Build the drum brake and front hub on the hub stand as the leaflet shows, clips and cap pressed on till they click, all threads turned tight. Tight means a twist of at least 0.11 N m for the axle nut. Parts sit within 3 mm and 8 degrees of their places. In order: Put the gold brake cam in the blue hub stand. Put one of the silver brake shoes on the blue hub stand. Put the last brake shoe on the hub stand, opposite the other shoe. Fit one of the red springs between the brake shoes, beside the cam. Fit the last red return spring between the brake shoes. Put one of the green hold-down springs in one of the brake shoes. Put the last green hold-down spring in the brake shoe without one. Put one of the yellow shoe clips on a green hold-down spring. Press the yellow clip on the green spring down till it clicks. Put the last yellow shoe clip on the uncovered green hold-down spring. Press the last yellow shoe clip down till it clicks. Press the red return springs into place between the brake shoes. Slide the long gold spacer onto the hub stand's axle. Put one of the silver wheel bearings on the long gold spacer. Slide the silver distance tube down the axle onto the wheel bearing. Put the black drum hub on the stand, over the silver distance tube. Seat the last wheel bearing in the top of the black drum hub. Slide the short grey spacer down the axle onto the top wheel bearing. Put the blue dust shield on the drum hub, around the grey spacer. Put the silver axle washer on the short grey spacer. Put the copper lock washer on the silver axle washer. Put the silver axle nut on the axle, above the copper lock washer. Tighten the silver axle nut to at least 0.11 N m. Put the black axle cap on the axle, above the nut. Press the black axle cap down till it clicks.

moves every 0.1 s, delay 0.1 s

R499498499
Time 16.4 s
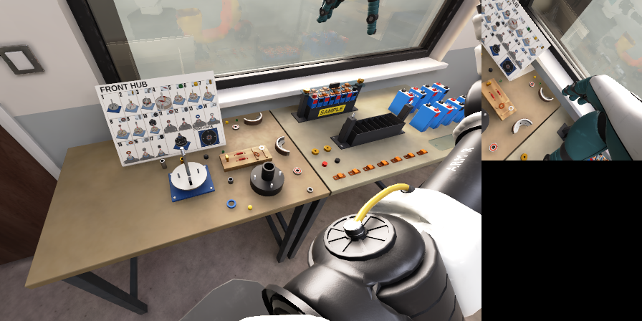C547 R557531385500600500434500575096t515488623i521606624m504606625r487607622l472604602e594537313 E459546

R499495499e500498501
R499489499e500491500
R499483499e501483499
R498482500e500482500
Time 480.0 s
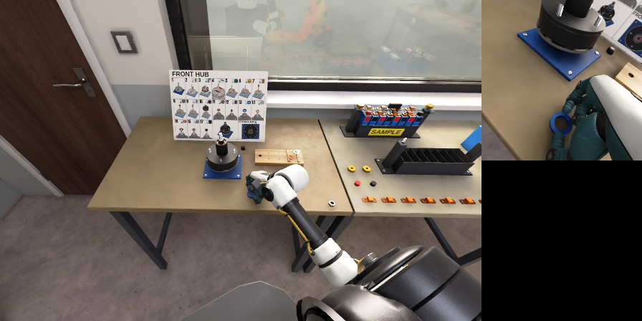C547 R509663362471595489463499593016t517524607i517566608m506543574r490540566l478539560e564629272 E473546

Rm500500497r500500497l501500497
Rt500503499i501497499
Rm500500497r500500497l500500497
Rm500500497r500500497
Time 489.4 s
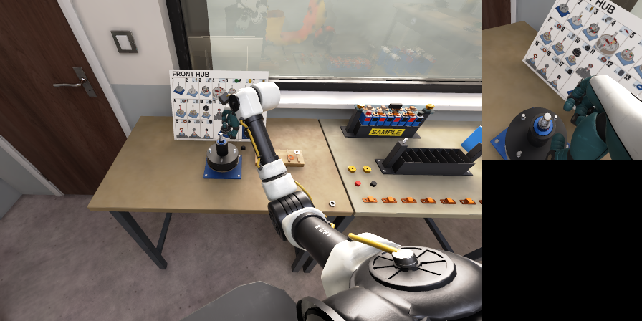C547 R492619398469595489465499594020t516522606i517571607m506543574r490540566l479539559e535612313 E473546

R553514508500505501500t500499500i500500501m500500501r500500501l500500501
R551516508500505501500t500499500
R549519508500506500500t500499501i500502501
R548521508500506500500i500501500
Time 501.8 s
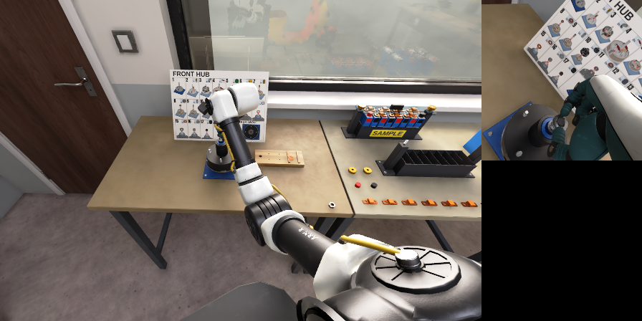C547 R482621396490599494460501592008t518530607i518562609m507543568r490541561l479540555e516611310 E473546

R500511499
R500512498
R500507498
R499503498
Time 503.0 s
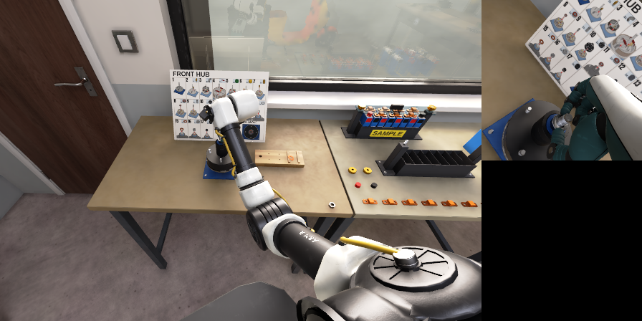C547 R482626396490599494460501592011t518527607i518564609m507543568r490541561l479540555e517613308 E473546

Rt499499498m500500504r500499503
Rt500501499m500500503r500499503l500500502
Rm500500502r500500502
Rr500500502
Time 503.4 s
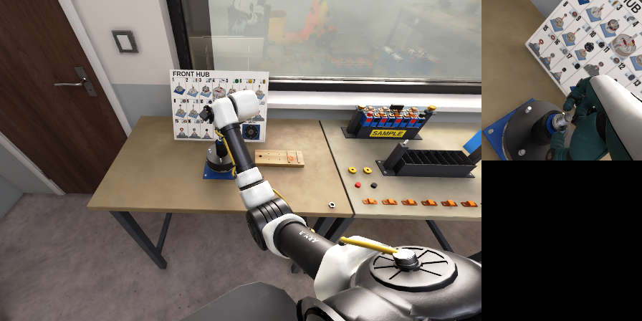C547 R483626396490599494460501592019t517523607i517571608m507543573r490540564l478540558e517613308 E473546

Ri500499500l500499501
Rm500500501
hold
R499492498l501500501
R499482498
R506477499500501500500t499498500i499502500
R517481501499502501500
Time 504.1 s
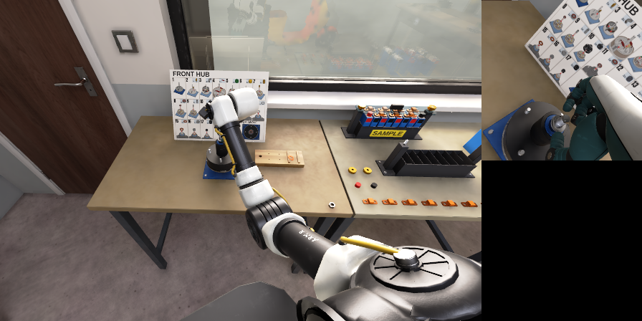C547 R482622396490599494461501592018t517523607i517570608m506543574r490540566l479539560e517611310 E473546

R532492503499504503500
R544503504499505504500i500501500
R551513504498506505500
R551518503498506505500
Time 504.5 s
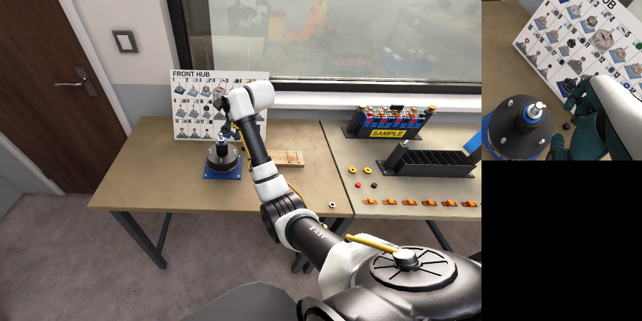C547 R495620397486599494465501594021t516522607i517572608m506543574r490540566l479539560e528613312 E473546

R549521503499506505500
R548523504499506505500
R547524504499506505500
R547526504500506505500
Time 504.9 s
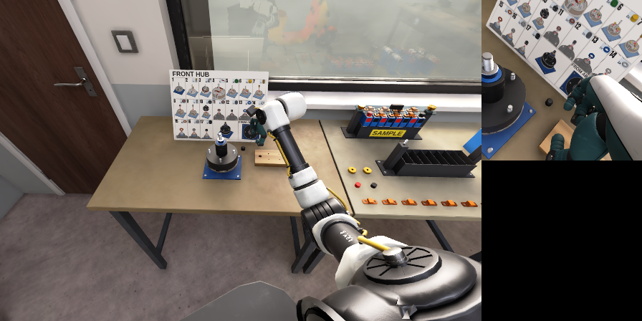C547 R515629399478597493474501596021t516521607i517573608m506543574r490540566l479539560e552614308 E473546

R547526503500506505500
R548527503500506504500
R547526503500506504500
R547526504500506504500
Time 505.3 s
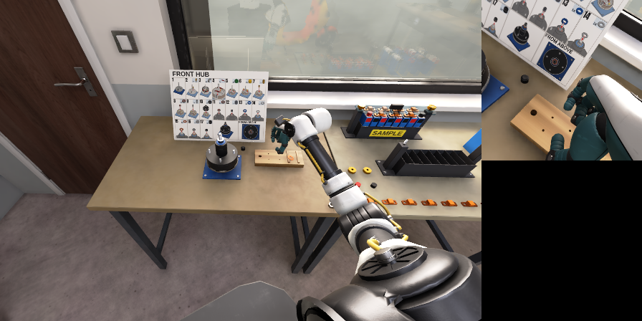C547 R535641401471596494482501598021t516521607i517573608m506543574r490540566l479539560e571611303 E473546

R542521503500505504500
R532515502500504503500
R521509501500503502500
R508503500
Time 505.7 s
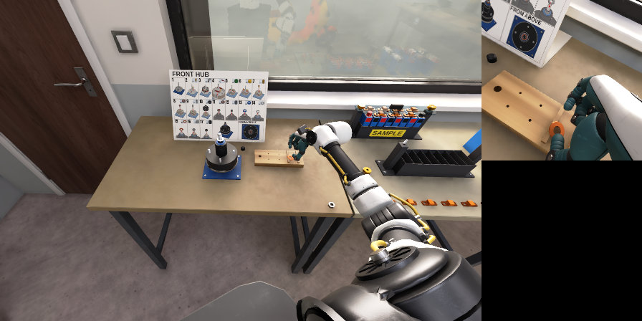C547 R553651403465594496489500599021t516521607i517573608m506543574r490540566l479539560e581605300 E473546

R501499499
hold
hold
R493505498
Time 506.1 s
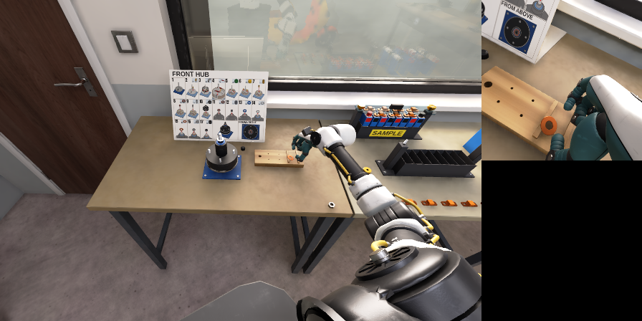C547 R554652403464593496490500600021t516521607i517573608m506543574r490540566l479539560e582605300 E473546

R487511497
R488513497
R494510498
R498506498
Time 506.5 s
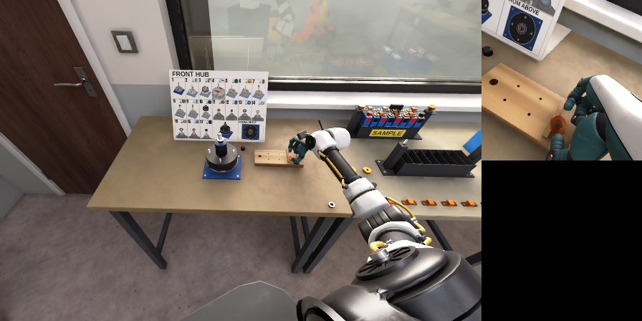C547 R551657403464593496490500600021t516521607i517573608m506543574r490540566l479539560e578609300 E473546

hold
hold
Rt501505499i500495500
hold
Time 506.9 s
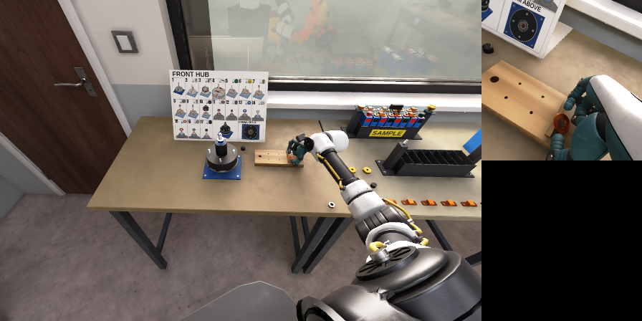C547 R551657403464593497490500599021t516522607i517572607m506543574r490540566l479539560e578609300 E473546

hold
Rt500502500i500496500
Ri500496501
Rt500502501i500496501
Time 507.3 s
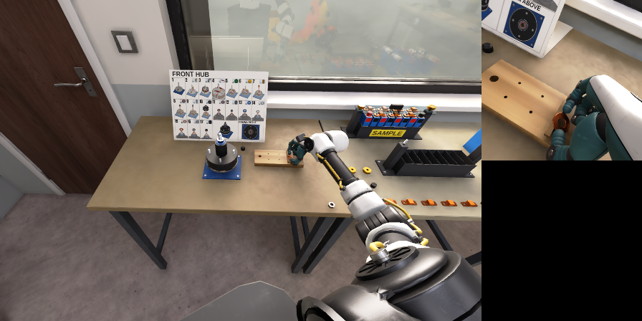C547 R551658403464593497490500600013t517527606i517566607m506543574r490540566l479539560e578609300 E473546

Rt500503500i500496500
Rt500499500i500499500
Rt500501499i500498499m500500498r500501499l500500498
Rt500501499m500500497r500500497
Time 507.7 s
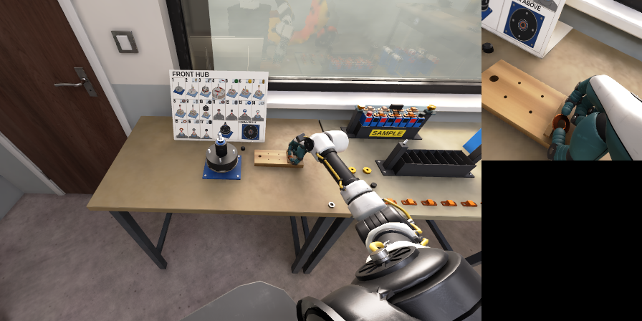C547 R551658403464593496490500600010t517528606i518563607m507543574r490540566l479539560e578609300 E473546

Ri500498500m500500497l500500497
Rm500500497r500500497
Rt500501500i500498500m500500497l500500498
Rr500501498
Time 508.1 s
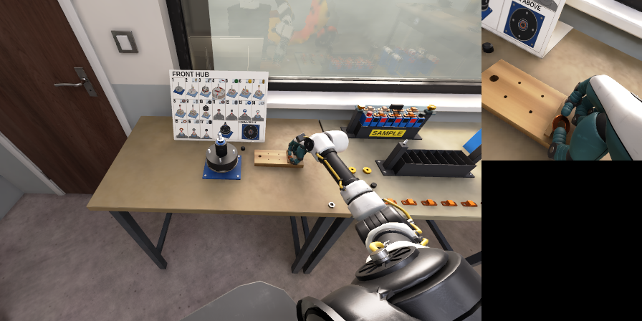C547 R551658403464593496490500600008t517530605i518562607m507543570r490540562l479540557e578609300 E473546

Rm500501499
R499497499t501501500i500499500
R495489499500500499500l500501499
R488479498500499498500i500499500
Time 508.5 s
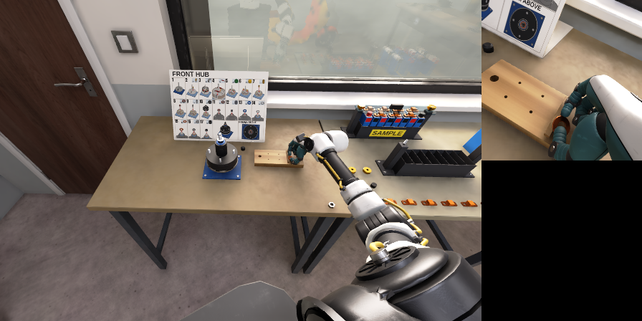C547 R551657403465593496490500600006t517531605i518561607m507544569r490541561l479540556e578609300 E473546

R474469497500497496500t500501500i500499500
R462464496500495495500t499503501i500497501m500499506r500499505l501499505
R455462496500494494500t499504501i500496501
R454462496500494493500t500504501i500496501l500499504
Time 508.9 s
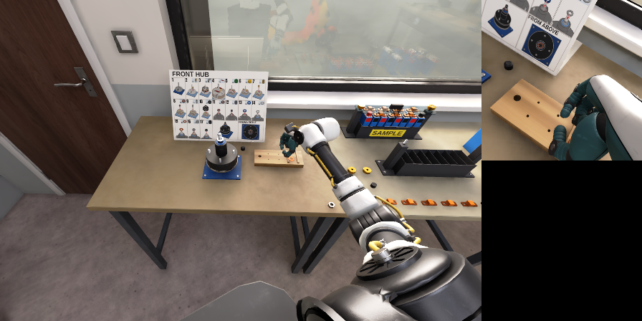C547 R539645402470595495485501599003t517533606i518559608m507543572r491540564l479540558e574610301 E473546

R453463495500494493500t501503500i501495500
R458468495500495494500t501503500i501495500
R476481497i501495500
R493493499500499499500t500503500
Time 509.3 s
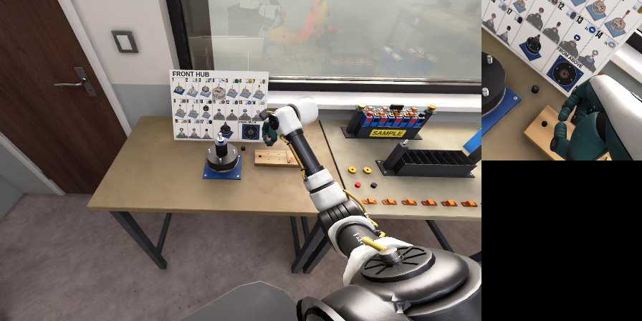C547 R522632400479598493478502598000t518537606i519553608m507543574r490540566l479539560e559613307 E473546

R501498499500499500500t500504500
R501498499t500504500
Rt500505499
Rt500502498i500497498m500500499r500500499l500500499
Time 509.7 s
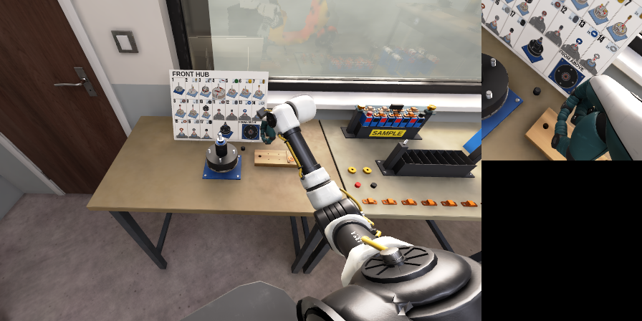C547 R522631400480598493477503597000t518540607i519552609m507543574r490540566l479539560e556613308 E473546

R501498499m500500498l500500498
R510500499500501499500t500497500i500503499
R521504499501502499500t499489501i498514500m499500500l501500500
R531511500501504499500t499483500i498517500m499500501r500500501l501500501
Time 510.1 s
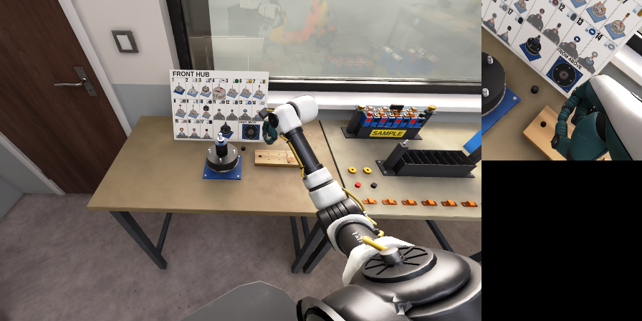C547 R525632400481598493478503598000t518538607i519553608m507543573r491540565l478539558e558613308 E473546

R537518501501504499500t499485500i498516500
R538523501501504498500l500500501
R537526500502504498500
R536527500502504498500
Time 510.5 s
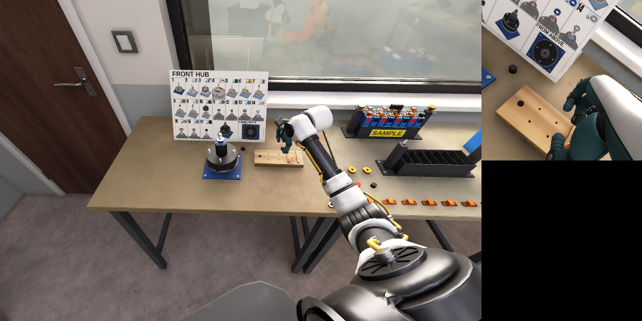C547 R540641401482598495484502599020t516522607i517571608m506543574r491540566l479539559e569611304 E473546

R535526501501504498500i500501500
R527519501501504499500
R519512500501503499500
R510505499
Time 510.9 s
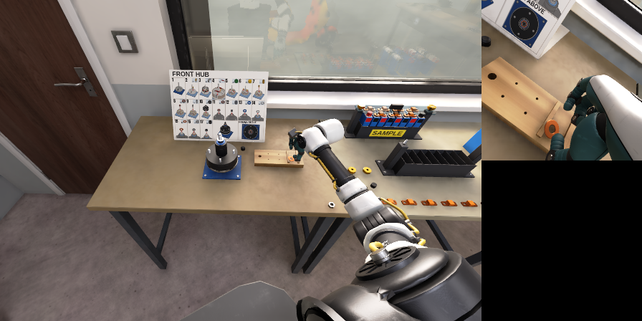C547 R553651402484599498489500599021t516522607i517572608m506543574r491540566l479539560e576610300 E473546

hold
hold
hold
R497502498500504505500
R495506498500508511500
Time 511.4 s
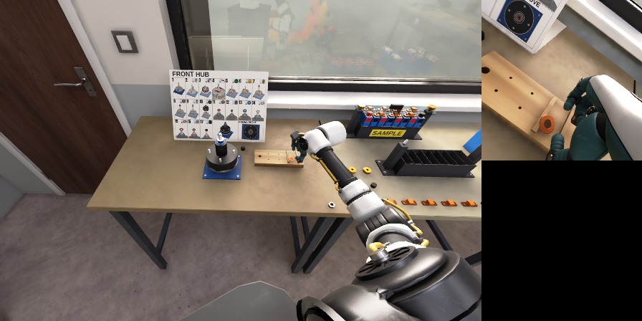C547 R555652402484599498490500600021t516522607i517572608m506543574r491540566l479539560e578609299 E473546

R495508497500509514500
R495507497500509513500
R496509497500506509500
R497509498
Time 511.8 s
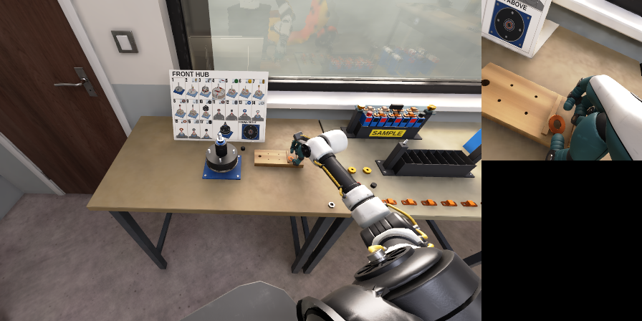C547 R552656401466594501503500600021t516522607i517572608m506543574r491540566l479539560e580610296 E473546

R498506499
hold
hold
hold
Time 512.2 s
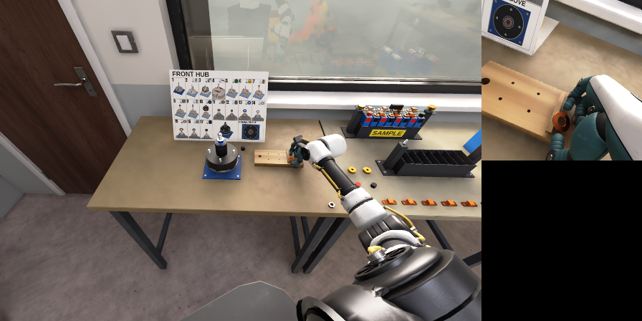C547 R551658401464593502504500600021t516522607i517572608m506543574r491540566l479539560e579611296 E473546

Rt501505500i501495500
hold
Ri500495500
Ri500495500
Rt500501500i500495500
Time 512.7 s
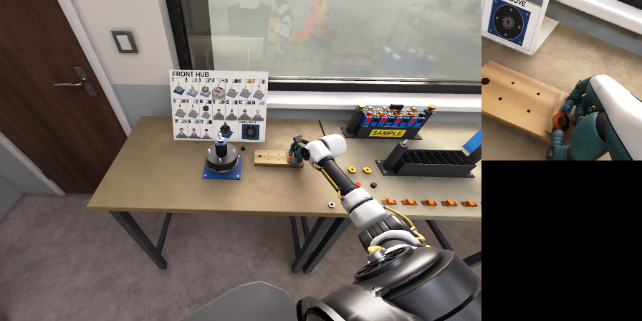C547 R551658401464593502504500600014t517526607i517567608m506543574r491540566l479539560e579611296 E473546

Rt500499500i500499500
Rt499500499i500498499m500500499r500501499l500500499
Rm501500498r500500498l500500498
Rt500502499i501496499m501500497r500500497l500500497
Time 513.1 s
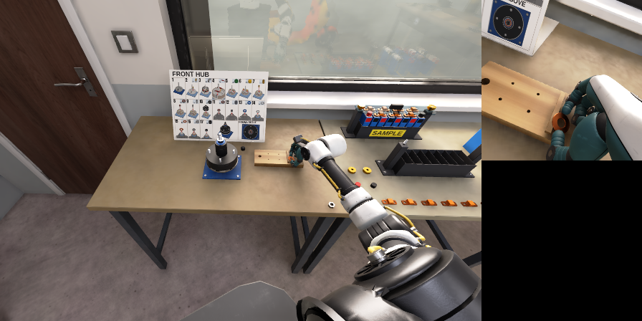C547 R551658401464593502504500600013t517526606i517565608m506543573r491540565l479539559e579611296 E473546

Rm500500497r500500497
Rl500501498
Rm500501498r499501498
Rl500501499
R500497499
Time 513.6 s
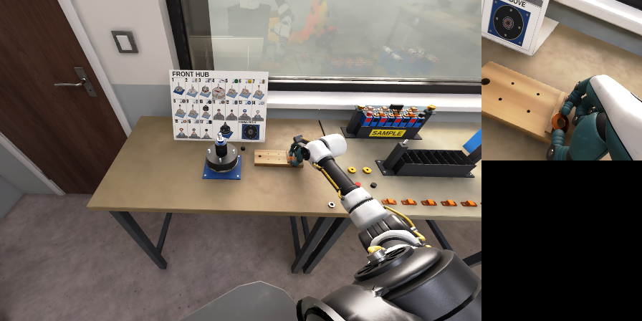C547 R551658402464593502504500600012t517527606i518564608m506544569r490541561l478540556e579611296 E473546

R500494499
R499491499
R499490499
R499491499
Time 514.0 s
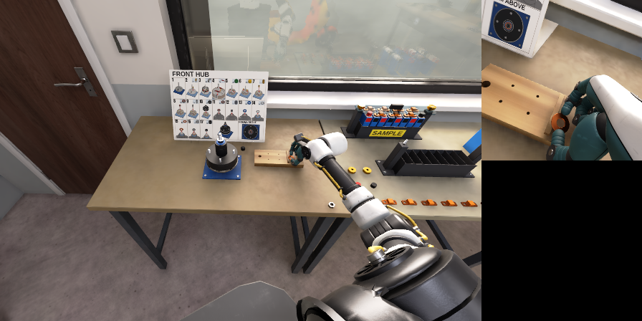C547 R552656401464593502504500600012t517527607i518564608m507544569r490541561l478540555e580610296 E473546

hold
hold
hold
R490490499500498499500
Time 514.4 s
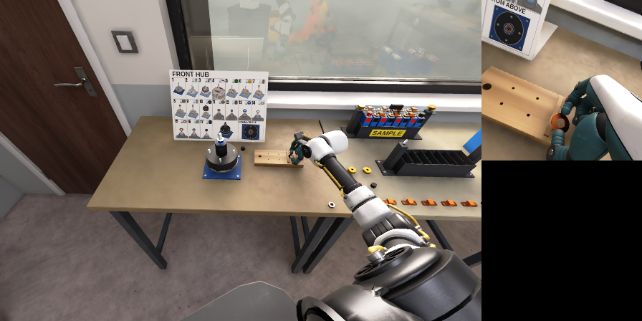C547 R551655401464593502504500600012t517527607i518564608m507544569r490541561l478540555e580610296 E473546

R478480498500496497500
R466471497500494496500
R459466496499493495500
R456463496499492495500
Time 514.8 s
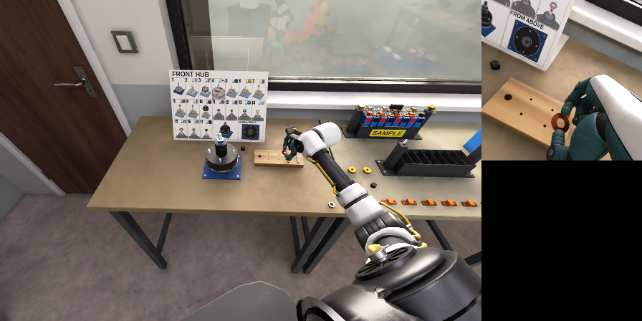C547 R542647401468595499498500600012t517527607i518564608m507544569r490541561l478540555e577611297 E473546

R456464497500492494500
R455465497500492494500
R454466496500492494500
R453468495500491494500
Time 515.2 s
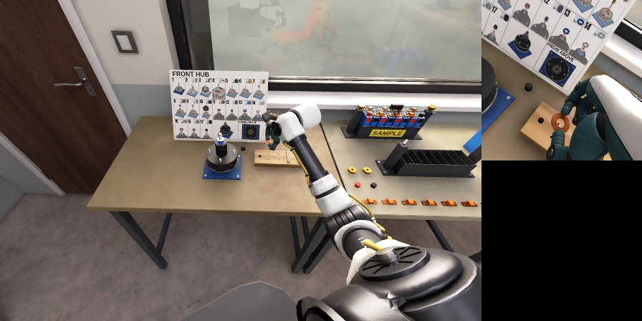C547 R524632399477597496486501599012t517527607i518564608m507544569r490541561l478540555e562614304 E473546

R451470495501491494500
R450472495501491494500
R449476495501491494500
R447482495501491494500
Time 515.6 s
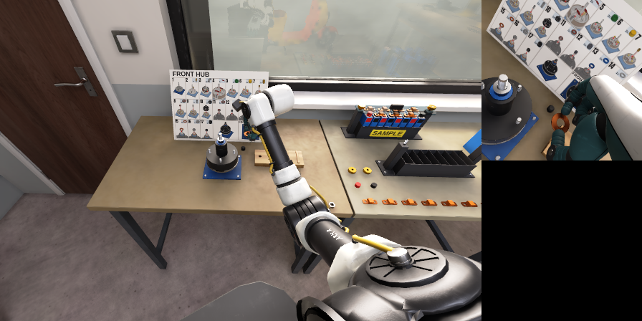C547 R504621398486599495474502597012t517527607i518564608m507544569r490541561l478540555e539614310 E473546

R448489495501491494500
R457495495501492495500
R469500496502494496500
R484501497
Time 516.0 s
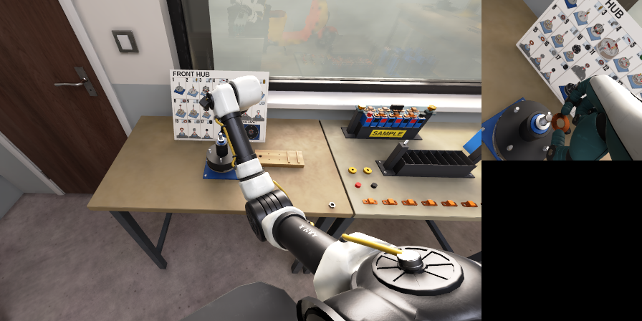C547 R485617396494600495462503593012t517527607i518564608m507544569r490541561l478540555e517610311 E473546

hold
R500498499500500500500
hold
hold
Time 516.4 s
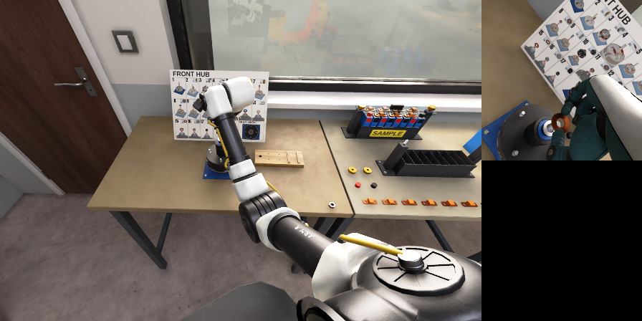C547 R482618396496600495461503592012t517527607i518564608m507544569r490541561l478540555e513609311 E473546

R500500499499500504500
R501502499498500507500
R502503498498500507500
R501503498
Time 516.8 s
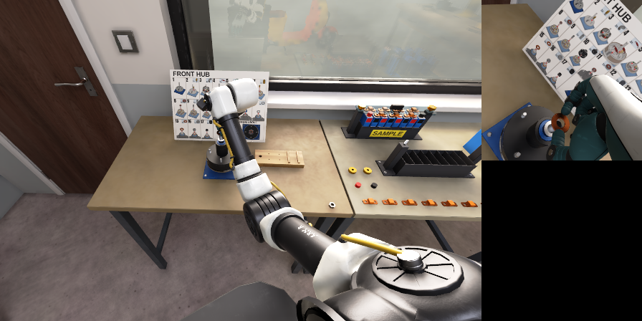C547 R483619396489599493461502592012t517527607i518564608m507544569r490541561l478540555e515610311 E473546

R500503498
R498502499
R498502499
R499500499t500502499i500497499
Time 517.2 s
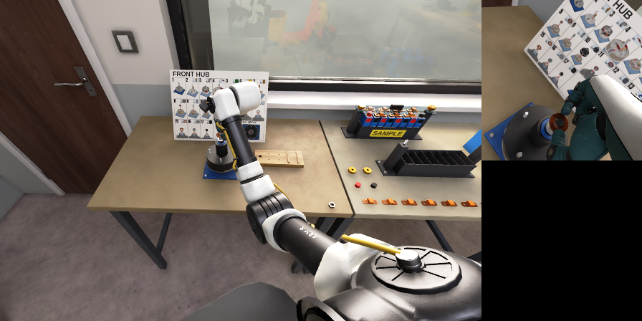C547 R482621396488599493461502592012t517527606i518563608m507544569r490541561l478540555e517611311 E473546

hold
hold
R500502498
R500507498
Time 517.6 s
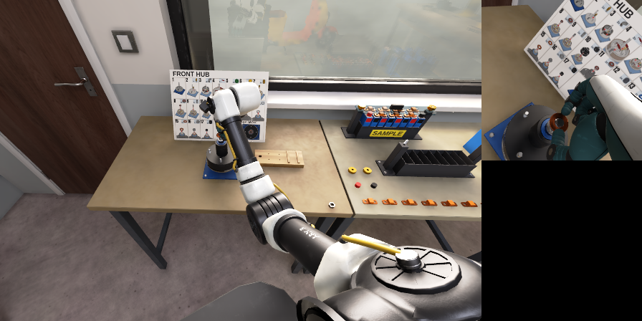C547 R482621396487599493461502592012t518527607i518564608m507544569r490541561l478540555e517611310 E473546

R500510499
R499509499
R499505498500500501500
hold
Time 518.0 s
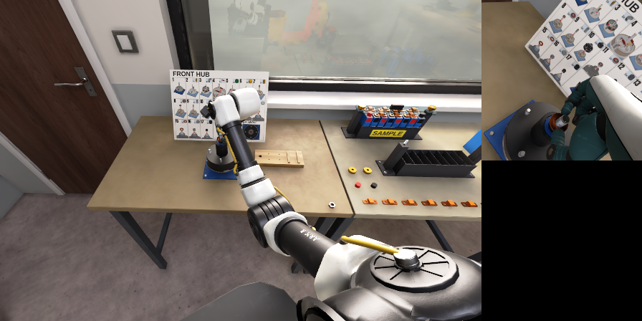C547 R482625396487599493461502592012t518527607i518564608m507544569r490541561l478540555e518612309 E473546

R500498499500500500500
hold
Ri501497499
Rt500501500i500499500
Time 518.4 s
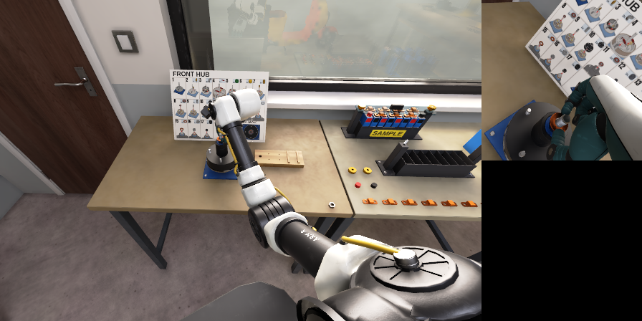C547 R482626396487599492461502592012t518527607i518564608m507544569r490541561l478540555e518612309 E473546

Rt500499500i500501500
R499499498t499496500i499503500
Rt499494500i499506500
Ri499508500m500500503r500500502l500500502
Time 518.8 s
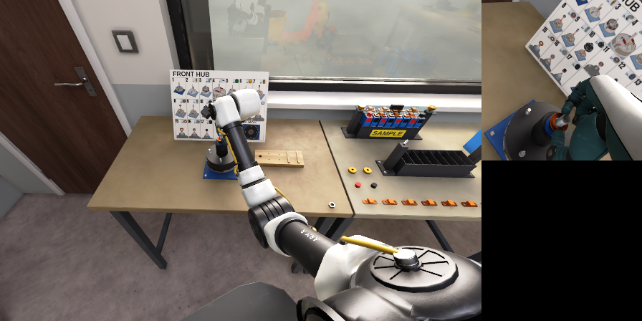C547 R482626396487599492461502592015t517525607i517566608m507544569r490541561l478540555e518612309 E473546

Rt500498500m500500504r500499503l501499503
Ri500502499m500500504
Ri500500499r500500502l501499502
Rm500500502r500500502
R500498499l500500501
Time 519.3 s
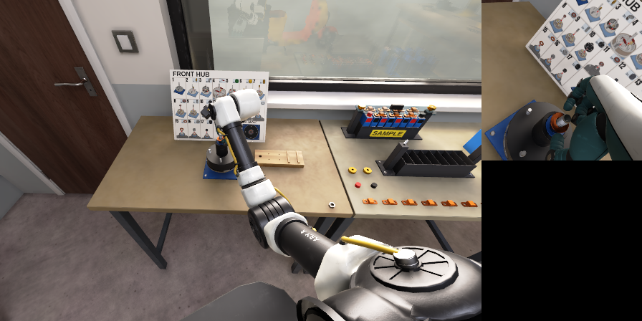C547 R482626396487599492461502592021t517522607i517572608m507544574r490540565l479539559e518613309 E473546

hold
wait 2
R499490499
R499481499
R499478498
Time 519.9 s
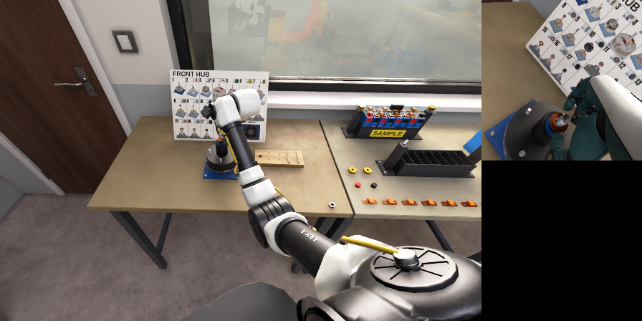C547 R482625396487599492461502592021t517522607i517572608m506544574r490540566l479539559e518612309 E473546

R500481498
R500488499
R500494499
hold
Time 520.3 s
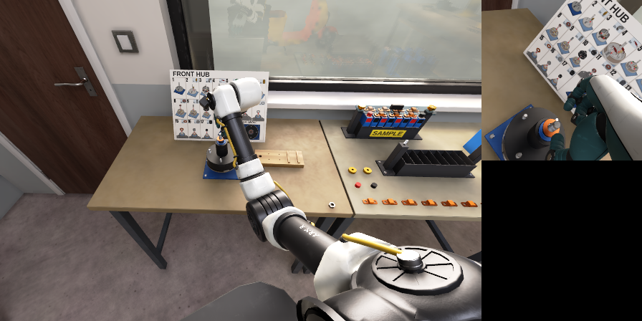C547 R482618396487599493461502592021t517522607i517572608m506544574r490540566l479539559e517610312 E473546

hold
Rt500500501i500501502
Rt500495508i498508510
Rt501484516i498520517
Rt501474515i499526513
Rt498472507i501520505
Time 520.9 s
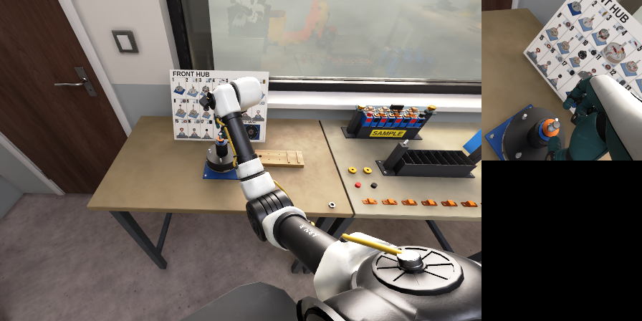C547 R482618396487599492461502592040t518511620i514588623m506544574r490540566l479539559e517610312 E473546

Rt499483501
Rt498493499i500506499
Rt499497499
hold
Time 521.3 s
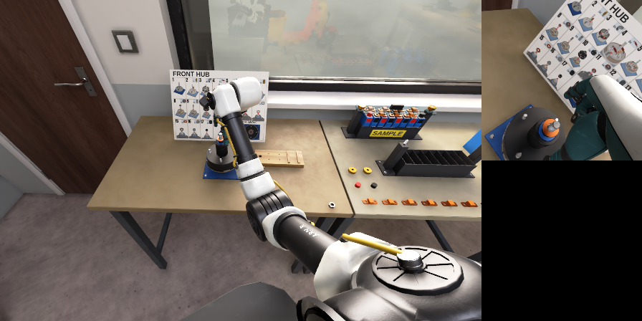C547 R482618396487599492461502592069t516489623i515604624m506544574r490540566l479539559e517610312 E473546

hold
hold
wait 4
R512497493500492499500t500516502i500491502
R525498488500483499500t500518502i500488502
